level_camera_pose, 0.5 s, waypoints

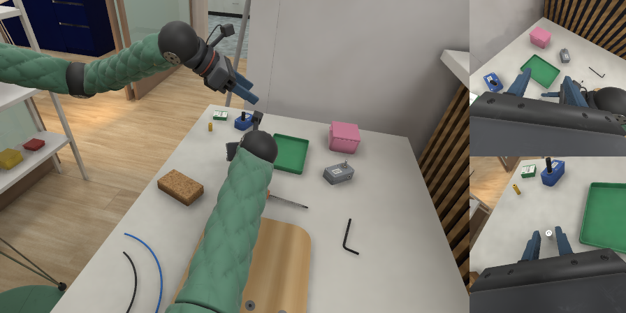R 42 487 650, -10 61 78, 99 0 13, 30. L 51 305 663, 80 58 14, 14 5 -99, 64. Camera 535, 2 61 79, 100 -4 0
R511622413490561578599500513030 L513576416580558514514505401064

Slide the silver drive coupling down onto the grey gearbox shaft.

R510628416488562578599500515030
